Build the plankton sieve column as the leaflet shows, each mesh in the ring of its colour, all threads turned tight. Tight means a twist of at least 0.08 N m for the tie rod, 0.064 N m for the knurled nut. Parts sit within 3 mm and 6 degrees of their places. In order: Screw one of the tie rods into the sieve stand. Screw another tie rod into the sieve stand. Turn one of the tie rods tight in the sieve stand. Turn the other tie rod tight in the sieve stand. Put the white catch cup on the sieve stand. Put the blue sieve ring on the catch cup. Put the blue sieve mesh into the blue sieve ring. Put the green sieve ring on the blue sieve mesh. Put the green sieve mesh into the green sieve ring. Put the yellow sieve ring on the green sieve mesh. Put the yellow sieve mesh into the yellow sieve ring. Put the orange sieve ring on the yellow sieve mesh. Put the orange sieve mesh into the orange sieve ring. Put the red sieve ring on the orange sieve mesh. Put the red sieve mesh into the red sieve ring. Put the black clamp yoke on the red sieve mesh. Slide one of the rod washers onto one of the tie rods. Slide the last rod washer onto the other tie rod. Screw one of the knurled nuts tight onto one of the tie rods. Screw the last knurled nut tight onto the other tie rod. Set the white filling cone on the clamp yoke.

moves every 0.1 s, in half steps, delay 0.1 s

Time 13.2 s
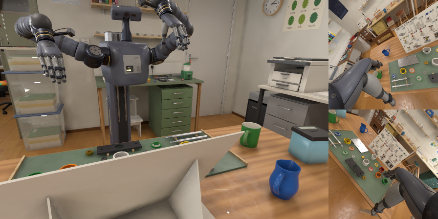C518 R403528429500600500564500423096t515488623i521606624m504606625r487607622l472604602e330480503 L510498457500600500437500577096t515512623i521394624m504394625r487393622l472396602e533472544

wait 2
L498502500500502502500
L494504497499504504500
L491508494497508506500
L487510493497512506500e509504506
L485514493496514509500e511504506
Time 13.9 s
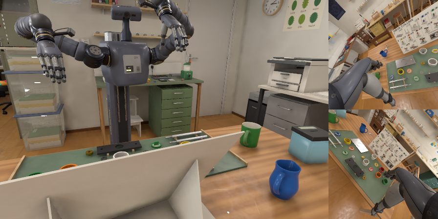C518 R403528429500600500564500423096t515488623i521606624m504606625r487607622l472604602e330480503 L508499455496600499441499581096t515512623i521394624m504394625r487393622l472396602e534474544

L479514492494516511500e515508507
L475516491493518513500e517512507
L471518492493520517500e519514508
L467518494490524521500e523516508
L462516495490526522500e524518511
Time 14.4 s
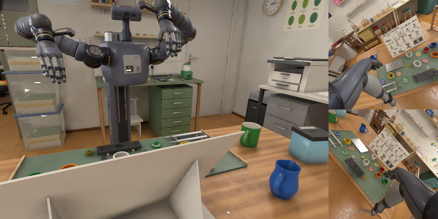C518 R403528429500600500564500423096t515488623i521606624m504606625r487607622l472604602e330480503 L500504453481598494458498591096t515512623i521394624m504394625r487393622l472396602e539477546

L458514496487526524500e524520511
L453512499485526526500e526524511
L453510503484524530500e528524513
L450504507483524534500e528524515
L449498511483524537500e528526515
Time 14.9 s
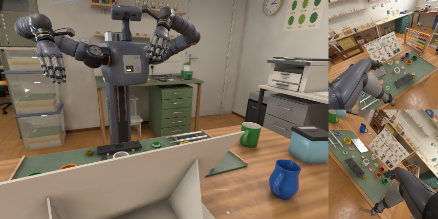C518 R403528429500600500564500423096t515488623i521606624m504606625r487607622l472604602e330480503 L485506453455588488481504598096t515512623i521394624m504394625r487393622l472396602e545483549

L449490513482520541500e527528517
L449484513481516547500e524528515
L451476513484512552500e522530512
L453470510489506557500e517528507
L458464504494500564500e511524504
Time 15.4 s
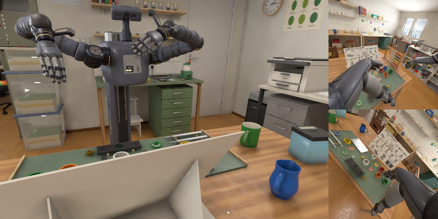C518 R403528429500600500563500423096t515488623i521606624m504606625r487607622l472604602e330480503 L470500456419556484491514599096t515512623i521394624m504394625r487393622l472396602e551490553

L464462497501496571500e506522499
L474460489509490579500e500518492
L484462477520486587500
L497466463529484595500
L514474450538480603500e479512472
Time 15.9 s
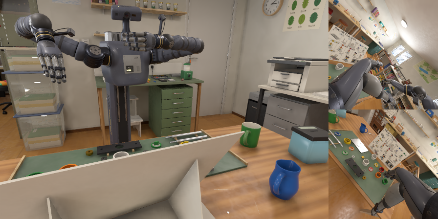C518 R403528429500600500563500423096t515488623i521606624m504606625r487607622l472604602e330480503 L463486450404485476477488597096t515512623i521394624m504394625r487393622l472396602e550495550

L530482440546478611500e473506469
L542494439553476618500e469500468
L549502446553478620500e469490472
L549510456551482618500e473488479
L544510470549486615500e479488484
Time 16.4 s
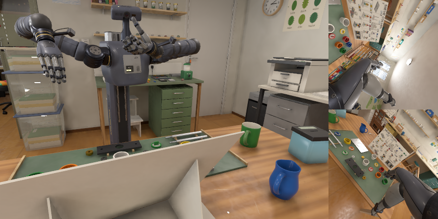C518 R403528429500600500563500423096t515488623i521606624m504606625r487607622l472604602e330480503 L477483434470428437509433573096t515512623i521394624m504394625r487393622l472396602e543495542

L534512482547490615500e484490489
L522514492546494614500e487484493
L510514500544494612500e489482496
L505514507542490612500e490482498
L502516513540486611500e492480500
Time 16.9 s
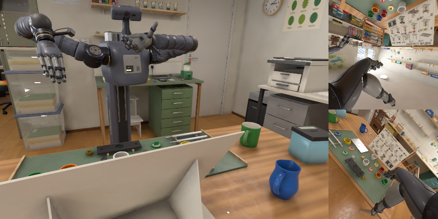C518 R403528429500600500563500423096t515488623i521606624m504606625r487607622l472604602e330480503 L485488430535463414569448551096t515512623i521394624m504394625r487393622l472396602e540492540

L505516515539480605500e493480503
L511516516536474598500e493478503
L517516517534466592500e493478503
L523514517531458585500e491478502
L529514518528454577500e491476504
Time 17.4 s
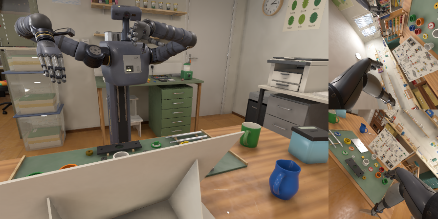C518 R403528429500600500563500423096t515488623i521606624m504606625r487607622l472604602e330480503 L490496436556546431573511567096t515512623i521394624m504394625r487393622l472396602e537485541

L535512519525450570500e493478505
L539506522523446563500e493480505
L538504524520446557500e493480505
L536502523515446550500e491478504
L536500523514446545500e491480504
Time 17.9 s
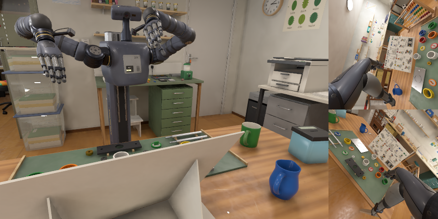C518 R403528429500600500564500423096t515488623i521606624m504606625r487607622l472604602e330480503 L500500443541586470519524595096t515512623i521394624m504394625r487393622l472396602e536479542

L532498524513448541500e491480504
L530496524512450535500e491482502
L526494523509452530500e491484502
L522494523507456528500e493486505
L521494520508462524500e493488503
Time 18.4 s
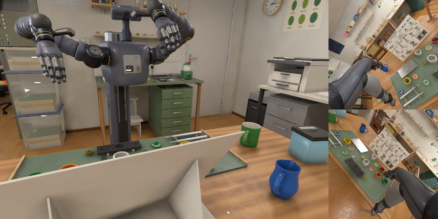C518 R403528429500600500564500423096t515488623i521606624m504606625r487607622l472604602e330480503 L506500451517598493466513593096t515512623i521394624m504394625r487393622l472396602e534475543

L517492519506466520500e493488503
L513492517505470515500e493490503
L512494514504474513500e496492501
L508494512502480511500e498492502
L506494509502484509500
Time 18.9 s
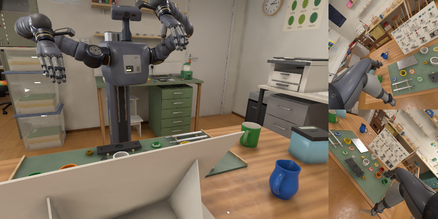C518 R403528429500600500563500423096t515488623i521606624m504606625r487607622l472604602e330480503 L509498456503600499441502581096t515512623i521394624m504394625r487393622l472396602e533472544

L505496507501488504500
L503498505502494502500
hold
hold
hold
B507500499
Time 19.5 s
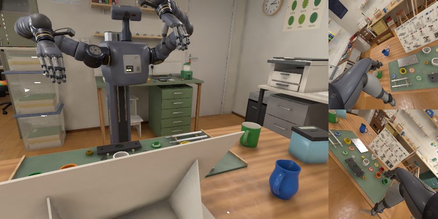C518 R403528429500600500564500423096t515488623i521606624m504606625r487607622l472604602e330480503 L510498457500600500437499577096t515512623i521394624m504394625r487393622l472396602e532472544

B518500496
B530500493
B541500491
B550499489
B556499487
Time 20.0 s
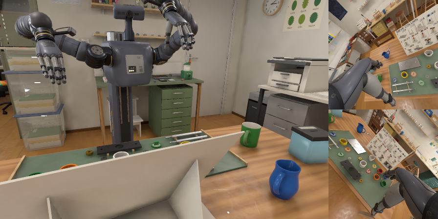C518 R409528418500600500562500421096t515488623i521606624m504606625r487607622l472604602e339480492 L517497443500600500438500579096t515512623i521394624m504394625r487393622l472396602e543472527

B561499488
B563499488
B562499487
B558499488
B551500490
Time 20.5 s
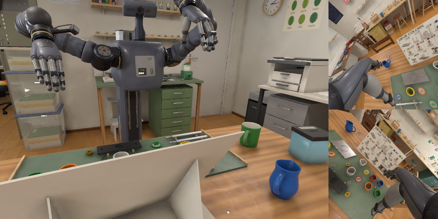C518 R422528393500600500558500418096t515488623i521606624m504606625r487607622l472604602e356480470 L531498412500600501442499582096t515512623i521394624m504394625r487393622l472396602e561472495

B543500492
B533500492
B522500494
hold
hold
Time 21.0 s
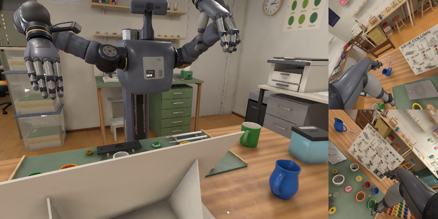C518 R429528378500600501555501417096t515488623i521606624m504606625r487607622l472604602e363480459 L538498395500600501445499583096t515512623i521394624m504394625r487393622l472396602e568472480

hold
hold
hold
hold
hold
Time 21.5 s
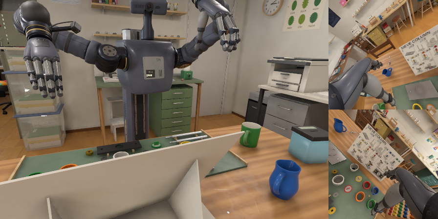C518 R428528379500600500555500417096t515488623i521606624m504606625r487607622l472604602e363480459 L538498395500600500445500583096t515512623i521394624m504394625r487393622l472396602e568472480

hold
hold
hold
hold
Lr500501500
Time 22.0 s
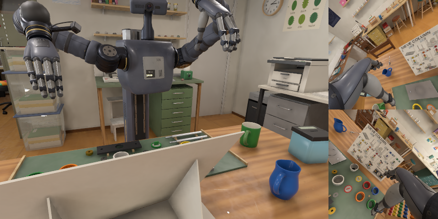C518 R428528379500600500555500417096t515488623i521606624m504606625r487607622l472604602e363480459 L538498395500600500445500583096t515512623i521394624m504394625r487393622l472396602e568472480

Li501500500m501500500r500518501l500505503
Li502500500r501548490l503533506
Li502500500m502500500r502561461l507560489
Lr502541450l507555459
Lr501515460l502527455
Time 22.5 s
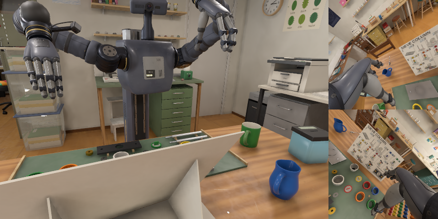C518 R428528379500600500555500417096t515488623i521606624m504606625r487607622l472604602e363480459 L538498395500600500445500583096t515512623i523395624m505394625r488445607l476434607e568472480

Ll501504474
Lr500501494l500499491
Lt500497501i500506501m500503500r501500497l501499496
L501510506t500489501i500515501m500512500
L500522512500502500500t500488501i501514501m500512500
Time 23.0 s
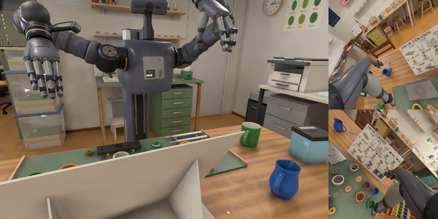C518 R428528379500600500555500417096t515488623i521606624m504606625r487607622l472604602e363480459 L537498396500600500445500583096t515510624i523399625m506396625r490460566l479461560e569472480

L500538520t500488500i501511500m500512500
L500556531500504500500t500489500i500511500m500512500
L499570538500506500500t500487500i500511500m500512500
L498578544500506500500t500487500i500511500m500512500e545528519
L497582546502506500500t500489500i500512500m500512500e539528518
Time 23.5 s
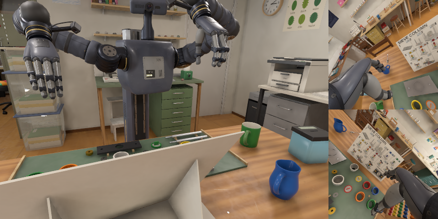C518 R428528379500600500555500417096t515488623i521606624m504606625r487607622l472604602e363479459 L537512403500600500448500585056t515489624i524420626m506417625r491460566l479461560e580479484

L498582544502506500500t500490500i500512500m500512500e539534518
L498582544500506500500t500491500i500506500m500511500e536538515
L498584544500506500500t500492500i500504500m500505500e532536514
L497584546t500497500m500503500e528534513
L497582546502504502500e526536513
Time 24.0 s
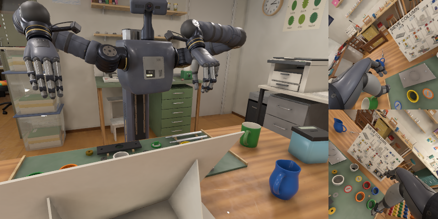C518 R428528379500600500555500417096t515488623i521606624m504606625r487607622l472604602e363480459 L536536416500600500452500588027t515475625i524433626m506432625r491460566l479461560e589489488

L498582544500506500500t500494499i499504499m500505499r500500499l500500499
L498582544500506500500t500498500i500500499m500501500r499500500
L498582544502506500500i500499500m500499500
L498582544500506500500r500500501
L495582546500506500500e515542509
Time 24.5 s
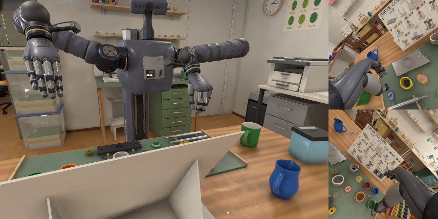C518 R428528379500600500555500417096t515488623i521606624m504606625r487607622l472604602e363479459 L535559429500600500457500590023t515472624i524434625m506434625r490460565l479461559e595501492

L495582546500506500500e513540508
L498582544500506500500l500500501e509546508
L498580542500506500500e509550508
L498568534e507544507
L499552526500504500500e503536507
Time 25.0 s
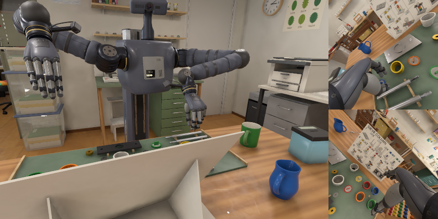C518 R428528379500600500555500417096t515488623i521606624m504606625r487607622l472604602e363479459 L534581441500600500462500593024t515473625i524434626m506433625r490460566l479461560e598513494

L499538516e505522505
L500524510
L499516506
L500510502
L500506500
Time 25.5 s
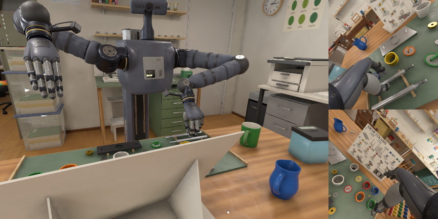C518 R428528379500600500555500417096t515488623i521606624m504606625r487607622l472604602e363480459 L534589444500600500464500593024t515473625i524434626m506433625r490460566l479461560e598517494

hold
hold
hold
L502512500
L502524498
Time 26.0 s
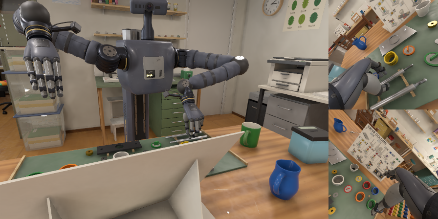C518 R428528379500600500555500417096t515488623i521606624m504606625r487607622l472604602e363480459 L534591444500600500464500593024t515473625i524434626m506433625r490460566l479461560e598519494

L502526498
L500520500
L500510500
L500502500
hold
